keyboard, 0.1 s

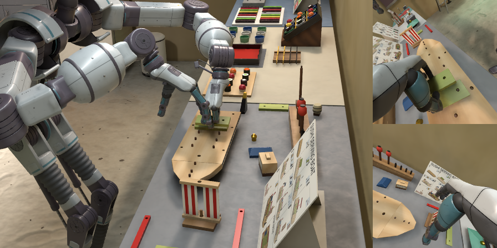R -51 694 1454, 0 100 0, 94 0 -34, 119, tips 21 -14 152, 30 130 154, 6 130 155. L 54 899 1796, 4 99 16, 24 -16 96, 27, tips 24 -26 134, 25 -90 135, 9 -55 79. Base. Camera 1000, -3 45 89, 100 6 0

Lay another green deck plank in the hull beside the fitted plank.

L> a3 f6 s2 x15
